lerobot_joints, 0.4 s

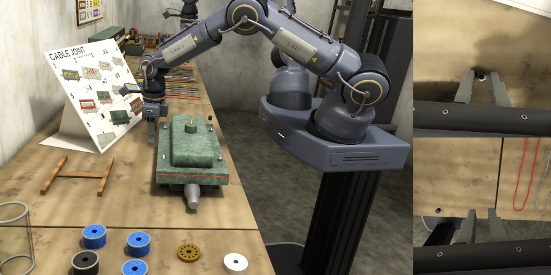R joints 7 13 -22 96 -14 63 -23, 392 -434 219, 0 0 -100, 0 -100 0, 18. L joints -24 73 2 62 -24 56 26, 556 -57 16, 0 0 -100, -24 -97 0, 23. Torso joints 587. Base. Camera 655 908 427, -25 -89 -38, -97 24 9
{"right_j1.pos": 7.0, "right_j2.pos": 12.7, "right_j3.pos": -22.5, "right_j4.pos": 96.1, "right_j5.pos": -14.4, "right_j6.pos": 63.1, "right_j7.pos": -22.9, "right_grip.pos": 16, "left_j1.pos": -23.8, "left_j2.pos": 73.1, "left_j3.pos": 2.0, "left_j4.pos": 62.0, "left_j5.pos": -24.5, "left_j6.pos": 55.9, "left_j7.pos": 26.2, "left_grip.pos": 21, "t1.pos": 586.7, "forward.pos": 0.0, "left.pos": 0.0, "turn_left.pos": 0.0}

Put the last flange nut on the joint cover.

{"right_j1.pos": 7.0, "right_j2.pos": 12.7, "right_j3.pos": -22.5, "right_j4.pos": 96.1, "right_j5.pos": -14.4, "right_j6.pos": 63.1, "right_j7.pos": -22.9, "right_grip.pos": 16, "left_j1.pos": -23.7, "left_j2.pos": 73.2, "left_j3.pos": 2.0, "left_j4.pos": 62.0, "left_j5.pos": -24.5, "left_j6.pos": 56.0, "left_j7.pos": 26.1, "left_grip.pos": 7, "t1.pos": 586.7, "forward.pos": 0.0, "left.pos": -0.1, "turn_left.pos": 0.0}
